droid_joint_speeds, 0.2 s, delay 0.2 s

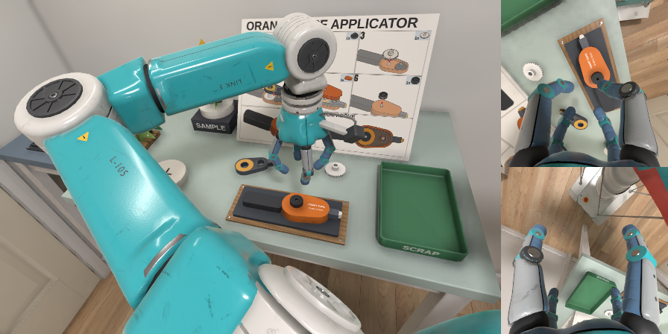R joints 108 21 -69 107 106 -90 19, 286 43 152, 0 0 -100, 0 100 0, 126, tips 0 -73 123, 72 0 123, 0 72 123, -72 0 123. L joints 35 97 -21 122 -78 94 -101, 347 422 110, 0 0 -100, -78 -63 0, 48, tips 0 33 124, 29 0 124, 0 -29 124, -29 0 124. Torso joints 353. Camera 17 249 465, 55 49 -68, 57 -81 -12

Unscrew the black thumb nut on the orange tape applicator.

[0.00, 0.00, 0.00, 0.00, 0.00, 0.00, 0.00, 0.00, 0.000, 0.000, 0.000, 0.000, 0.000, 0.000, 0.000, 0.000, 0.000, 0.000, 0.000, 0.000, -0.15, 0.08, 0.06, 0.08, 0.00, -0.12, -0.67, 0.78, 0.000, -0.014, 0.000, 0.014, 0.000, 0.008, 0.000, -0.014, 0.008, -0.014, 0.000, 0.008, 0.000]
